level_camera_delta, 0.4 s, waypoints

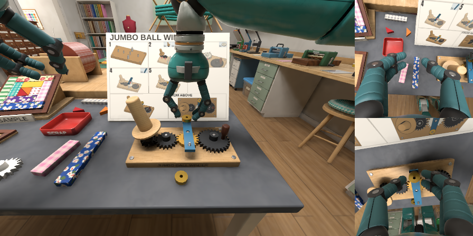R 25 171 298, 1 100 0, 100 -1 -8, 30, tips 0 -24 146, 12 23 147, -12 23 146. L -245 47 252, -1 81 59, 100 -1 2, 31, tips 0 24 145, 12 -24 147, -12 -24 147. Base. Head 0 32. Camera 251, 0 53 85, 100 0 0

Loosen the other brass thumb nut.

R500507500500512500474t500509500i500490500m500492500 L500500500500500500501t500500500i500500500m500500500 B500500500
